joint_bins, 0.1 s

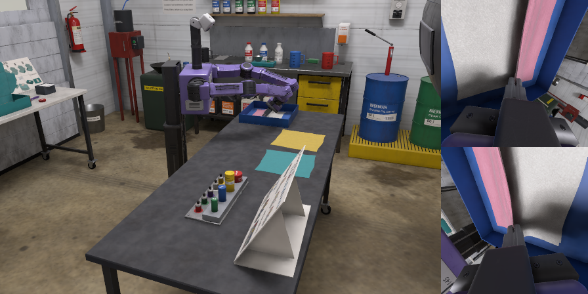R joints 93 -1 67 50 -2 -111 9, 474 53 48, -59 20 -79, 74 -26 -62, 3. L joints 92 18 66 45 -7 -150 -23, 539 243 47, -59 20 -78, -74 25 62, 3. Torso joints 676. Base. Camera 331 -2223 817, -6 91 -40, 100 6 -2

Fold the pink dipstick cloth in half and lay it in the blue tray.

128 127 128 126 129 126 128 14 131 125 119 125 132 133 122 16 128 128 128 128
